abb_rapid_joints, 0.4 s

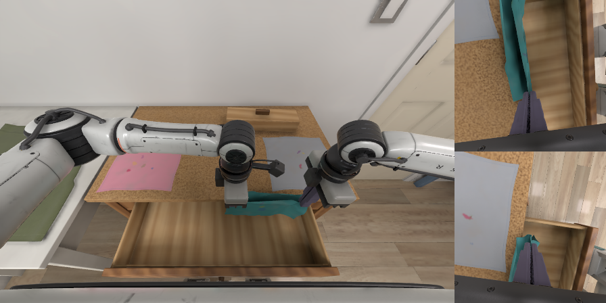R joints 78 61 -91 129 -102 85 -22, 340 -232 834, 0 0 -100, -100 0 0, 2. L joints 78 11 -90 107 78 -91 6, 340 -18 835, 0 0 -100, -100 0 0, 2. Torso joints 334. Base. Head 0 50. Camera 147 0 1299, 64 0 -77, 0 -100 0
T_ROB_R: MoveAbsJ [77.8,61.1,-90.6,129.2,-101.6,85.0,-21.5], vmax, fine, tool0;
T_ROB_R: g_MoveTo 2.2;
T_ROB_L: MoveAbsJ [77.6,11.4,-90.3,107.2,77.6,-90.9,6.0], vmax, fine, tool0;
T_ROB_L: g_MoveTo 2.2;
Set_torso [334.2];
Set_base [0.0,0.0,0.0];
Set_head [0.0,50.1];

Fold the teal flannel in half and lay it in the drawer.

T_ROB_R: MoveAbsJ [73.8,60.4,-92.5,127.5,-106.5,81.9,-21.7], vmax, fine, tool0;
T_ROB_R: g_MoveTo 1.2;
T_ROB_L: MoveAbsJ [74.7,11.5,-92.9,105.6,73.9,-88.2,5.0], vmax, fine, tool0;
T_ROB_L: g_MoveTo 0.0;
Set_head [0.1,50.0];
